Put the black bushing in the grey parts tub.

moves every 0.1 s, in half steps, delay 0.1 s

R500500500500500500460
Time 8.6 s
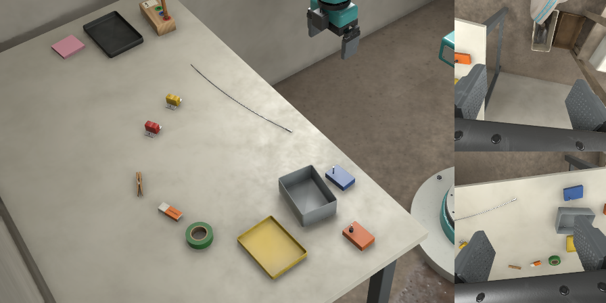C549 R540737530500600501559501419094 L619731429500600500559500420094

R501506488500500500460
R501514471500500500460
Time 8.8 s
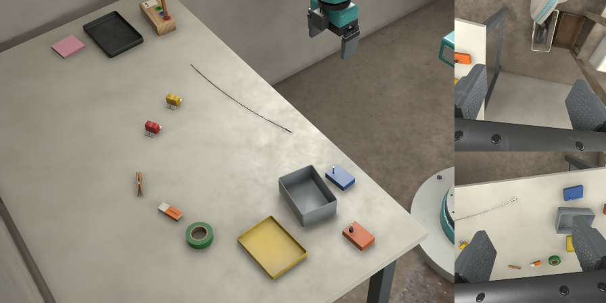C549 R540737530500600501559501419087 L619731429500600500560500420094

R503528445500500500460
R506540420500500500465
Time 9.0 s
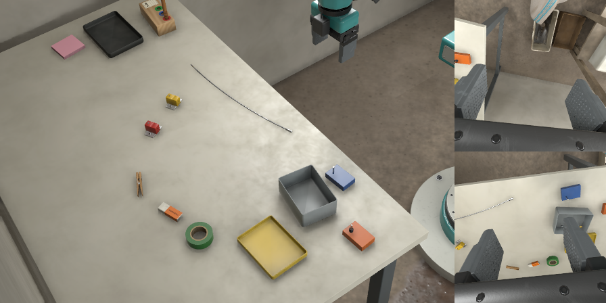C549 R540739526500600501559501419069 L619731429500600500560500420094

R507550406
R507552403
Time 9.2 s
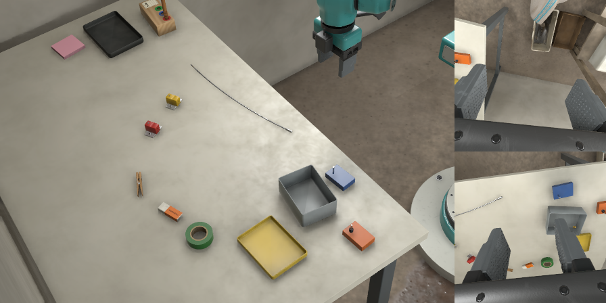C549 R541744516500600501559501419051 L619731429500600500560500420094

R506554400
R508556402
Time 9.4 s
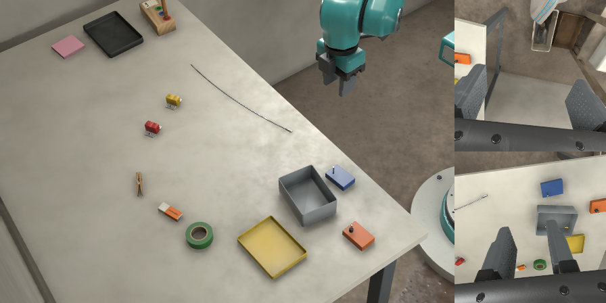C549 R542750505500600501559501419038 L619731429500600500559500420094

R507560403
R507562406
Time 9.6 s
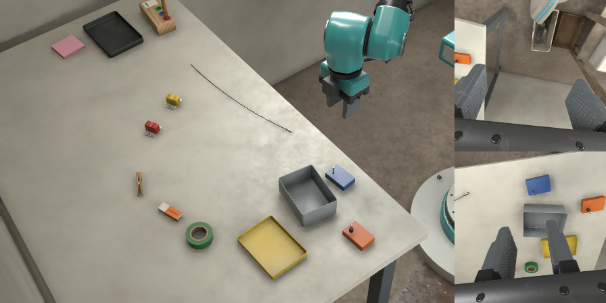C549 R543756494500600501559501419038 L619731429500600500559500420094

R506564410
R505566409
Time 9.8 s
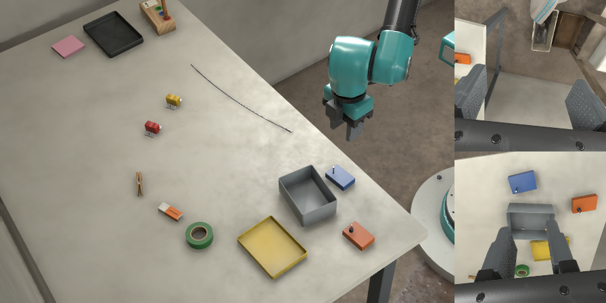C549 R543763484500600501559501419038 L619731429500600500559500420094

R506570410
R505572415
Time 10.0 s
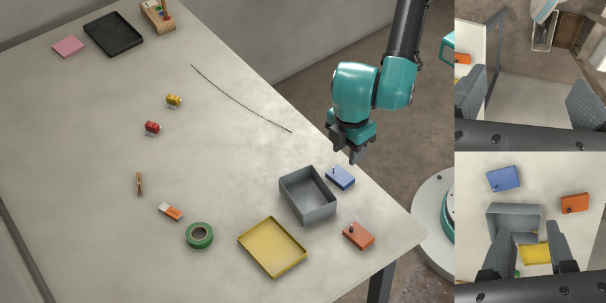C549 R544771474500600501559501419038 L619731429500600500560500420094

R506576418
R504580424
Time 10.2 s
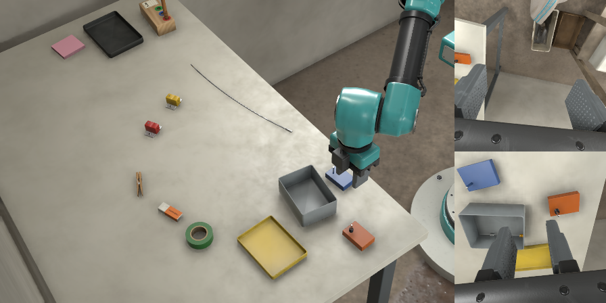C549 R545779465500600501559501419038 L619731429500600500559500420094

R503570438497500500500
R504552458
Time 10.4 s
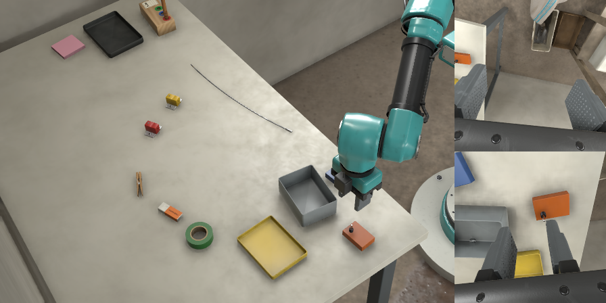C549 R545788457500600501559501419038 L619731429500600500559500420094

R502528477
hold
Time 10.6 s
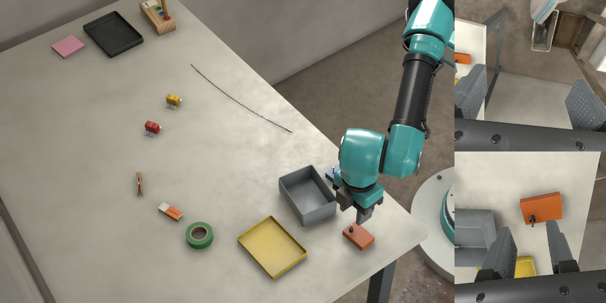C549 R546792453500600500559500419038 L619731429500600500559500420094

R498502499
hold
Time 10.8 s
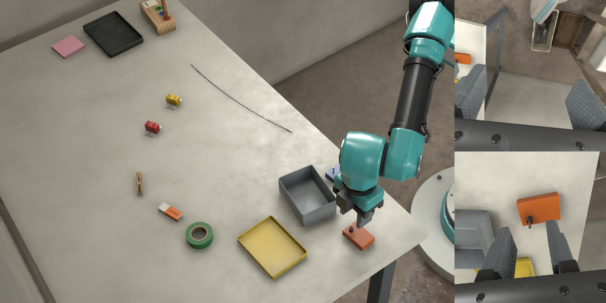C549 R546793453500600500559500419038 L619731429500600500559500420094

hold
R496512499
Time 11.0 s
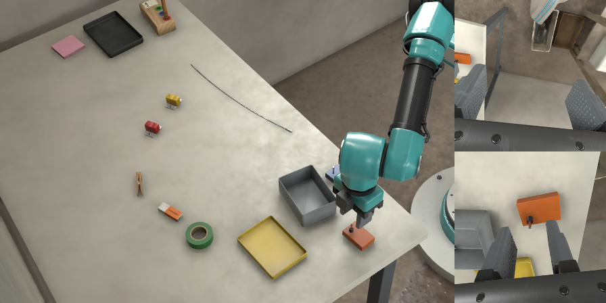C549 R546793453500600500559500419038 L619731429500600500559500420094

R488530496
R488546496
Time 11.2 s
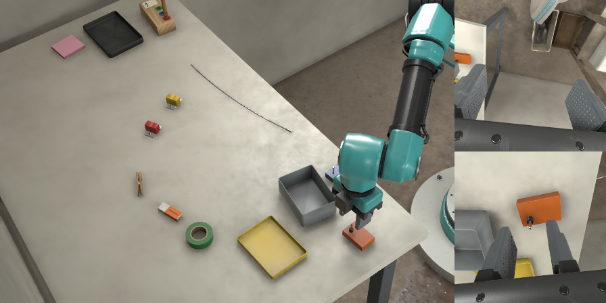C549 R545795453500600500559500419038 L619731429500600500559500420094

R492554497500500500462
R498544499
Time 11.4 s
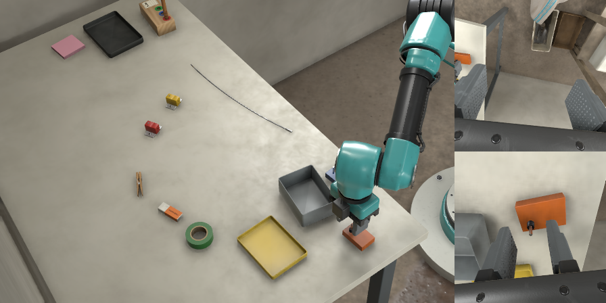C549 R544799452500600500559500419038 L619731429500600500559500420094

R500522500
hold
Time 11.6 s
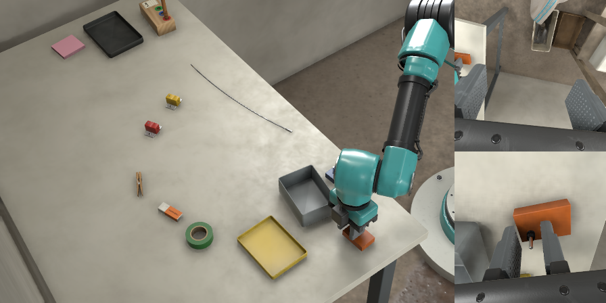C549 R544804452500600500559500419022 L619731429500600500559500420094

hold
hold
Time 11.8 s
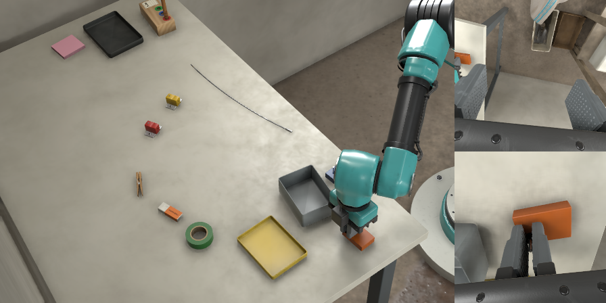C549 R544805452500600500559500419009 L619731429500600500559500420094

R500498500
R500488500
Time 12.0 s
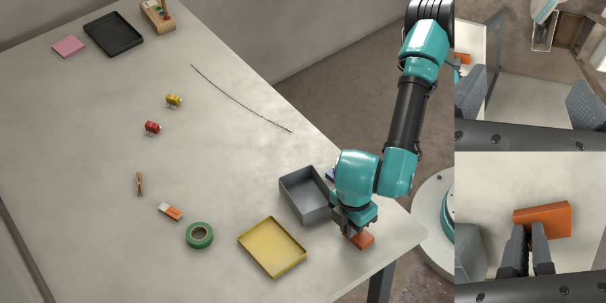C549 R544805452500600500559500419009 L619731429500600500559500420094

R500474500
R500458500
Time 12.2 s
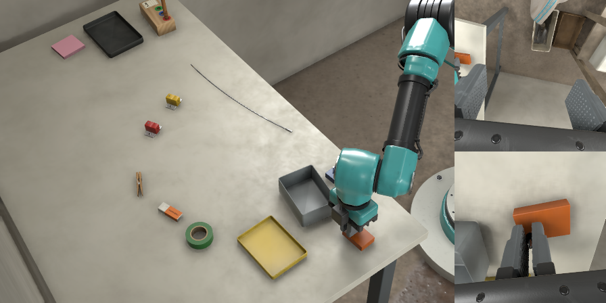C549 R544804452500600500559500419009 L619731429500600501559500420094

R498448503
R483442520
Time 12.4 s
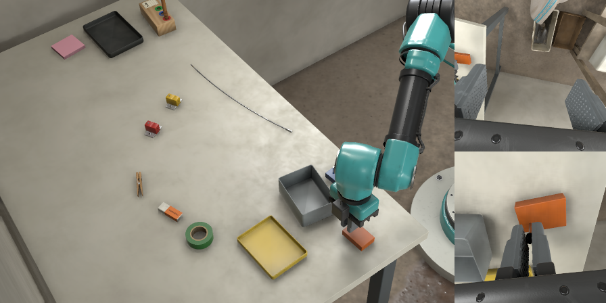C549 R544798452500600500559500419009 L619731429500600501559500420094

R465446541
R448462564
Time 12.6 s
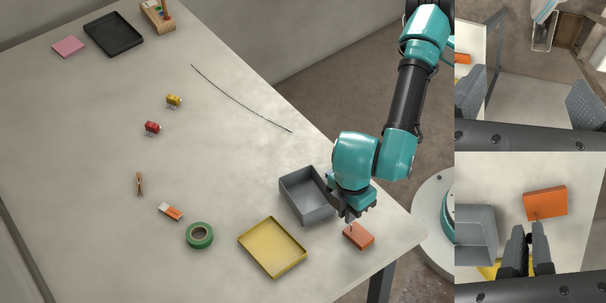C549 R541792455500600500559500419009 L619731429500600501560500420094

R439484577
R435500579
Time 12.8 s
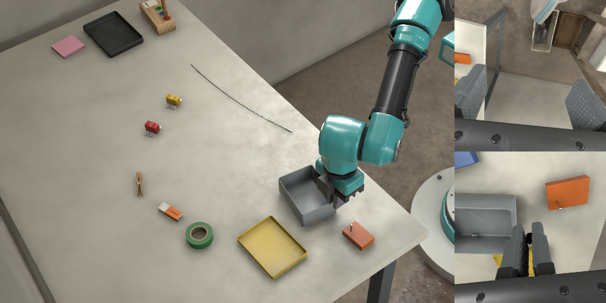C549 R537789460500600500559500419009 L619731429500600501559500420094

R440510572
R455516554
